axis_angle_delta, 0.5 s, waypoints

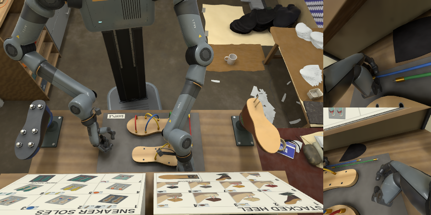R 485 -117 47, 12 71 -70, 83 -45 -32, 6, tips 17 30 108, 25 63 108, 6 44 75, -13 40 67. L 693 162 8, 0 2 -100, -98 -18 0, 2, tips 17 -33 107, 25 -59 109, 6 -44 75, -13 -40 67. Base. Camera 866 6 998, -47 12 -87, 19 98 3

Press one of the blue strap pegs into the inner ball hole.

right position: 0.0 0.0 0.0; gripper: 0.7; thumb: 0.0 -0.1 0.0; index: 0.0 0.1 0.0; middle: 0.0 0.0 0.0; ring: 0.0 0.1 0.0
left position: 0.0 0.0 -0.1; rotation: 0.68 0.67 0.30 0.1; gripper: 0.0; thumb: 0.0 -0.5 0.0; index: 0.0 0.8 0.0; middle: 0.0 0.0 0.0; ring: 0.0 0.0 0.0
base: 0.0 0.0 0.0
